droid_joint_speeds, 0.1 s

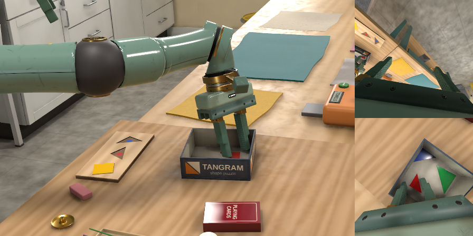R joints 103 21 -99 62 112 -105 -38, 668 -217 24, 9 -24 -97, -93 -38 1, 37. L joints 153 49 -94 141 148 -105 124, 357 170 255, 34 0 -94, 0 100 0, 110. Torso joints 202. Camera 359 -1218 558, 18 90 -40, 97 -23 -8

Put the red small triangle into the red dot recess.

[-0.02, 0.00, 0.01, -0.02, -0.03, 0.02, -0.06, 0.66, 0.00, 0.00, 0.00, 0.00, 0.00, 0.00, 0.00, 0.00, 0.000]
